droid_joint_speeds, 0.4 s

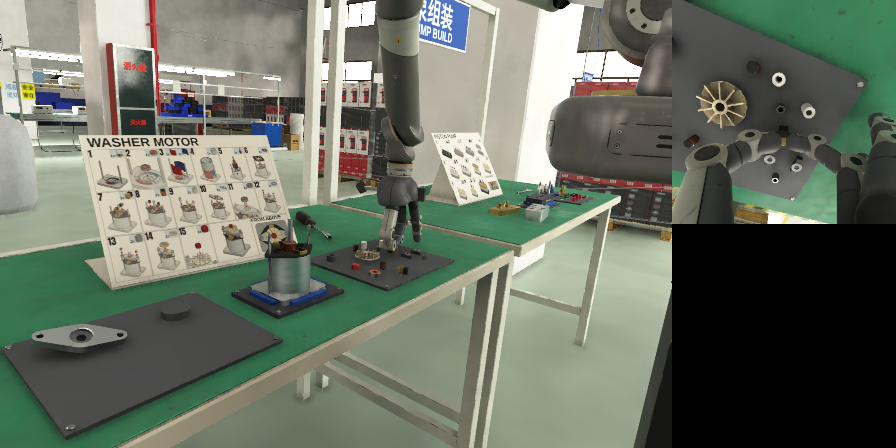R joints 14 63 -33 103 50 39 -4, 457 -339 14, 0 0 -100, -2 -100 0, 5, tips 0 -15 158, 30 112 167, 0 13 160, -30 112 167. Torso joints 879. Base. Camera 184 688 328, 37 -90 -24, -92 -39 5

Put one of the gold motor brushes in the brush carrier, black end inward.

[-0.17, -0.19, -0.17, 0.14, -0.12, 0.11, 0.10, 1.00, 0.000, 0.004, -0.003, 0.000, -0.009, 0.006, 0.000, -0.005, -0.004, 0.000, -0.007, 0.005, 0.002, 0.000, 0.000, 0.000]
